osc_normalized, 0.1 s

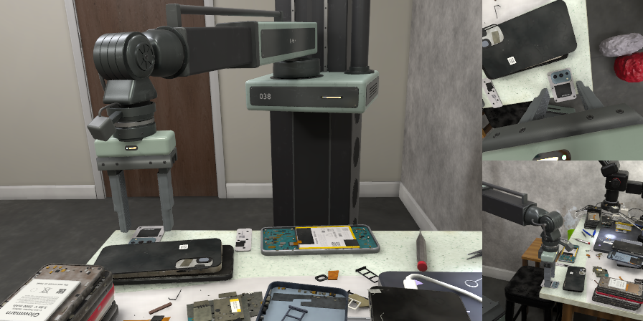R 802 -11 24, 0 0 -100, 38 -92 0, 58. Camera 1273 392 303, -86 -42 -29, -42 91 -5

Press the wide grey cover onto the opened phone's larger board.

[0.000, 0.000, 0.000, 0.000, 0.000, 0.000, -0.05]
